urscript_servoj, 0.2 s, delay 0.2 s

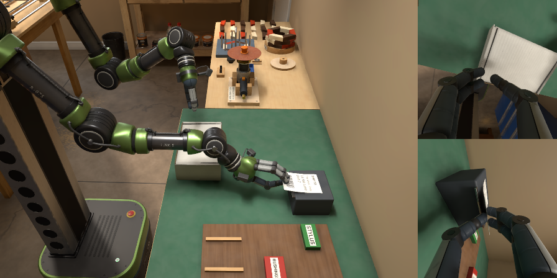R joints -2 27 60 -16 -48 21, 835 -247 90, 97 -22 -14, 14 0 99, 0, tips 0 -7 144, 12 6 147, -12 7 146. L joints -10 13 111 41 -95 128, 541 53 151, 10 -11 -99, 24 -96 13, 9, tips 0 14 145, 12 -13 146, -12 -12 146. Torso joints 677. Base. Camera 673 -935 813, -6 77 -64, 100 6 -3
servoj([-0.0425, 0.4770, 1.0558, -0.2719, -0.8329, 0.3602]) # right
rq_move(255) # right
set_thumb([0.000, -0.007, 0.144]) # right
set_index([0.012, 0.006, 0.147]) # right
set_middle([-0.012, 0.007, 0.146]) # right
servoj([-0.1761, 0.2263, 1.9454, 0.7147, -1.6618, 2.2291]) # left
rq_move(236) # left
set_thumb([0.000, 0.014, 0.145]) # left
set_index([0.012, -0.013, 0.146]) # left
set_middle([-0.012, -0.012, 0.146]) # left
set_torso([0.677])
set_base([0.000, 0.000, 0.0000])

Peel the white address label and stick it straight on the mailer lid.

servoj([-0.0421, 0.4478, 1.2102, -0.2430, -0.9532, 0.3132]) # right
rq_move(254) # right
set_thumb([0.000, 0.001, 0.140]) # right
set_index([0.012, -0.002, 0.143]) # right
set_middle([-0.012, -0.001, 0.143]) # right
servoj([-0.1664, 0.3483, 1.8023, 0.7317, -1.8199, 2.1276]) # left
rq_move(230) # left
set_thumb([0.000, 0.016, 0.145]) # left
set_index([0.012, -0.014, 0.146]) # left
set_middle([-0.012, -0.014, 0.147]) # left
set_base([0.000, 0.000, -0.0001])
